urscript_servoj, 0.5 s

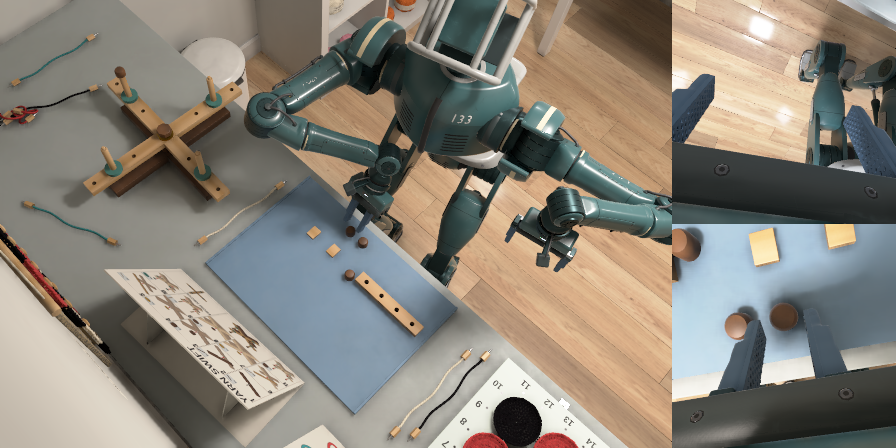R joints 93 19 -108 135 -123 93 -51, 336 -59 849, 47 -8 -88, -17 -99 -1, 34. L joints 126 91 -91 135 -63 114 -130, 248 343 1030, -1 0 -100, 0 -100 0, 110. Torso joints 323. Base. Camera 1019 303 2370, -38 -23 -89, -57 82 3
servoj([1.6317, 0.3303, -1.8894, 2.3490, -2.1415, 1.6214, -0.8951]) # right
rq_move(177) # right
servoj([2.2009, 1.5843, -1.5925, 2.3597, -1.1059, 1.9949, -2.2626]) # left
rq_move(0) # left
set_torso([0.323])
set_base([0.000, 0.000, 0.0000])

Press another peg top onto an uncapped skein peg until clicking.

servoj([1.5927, 0.3440, -1.9482, 2.2979, -2.2201, 1.5706, -0.9222]) # right
set_base([0.000, 0.000, 0.0001])
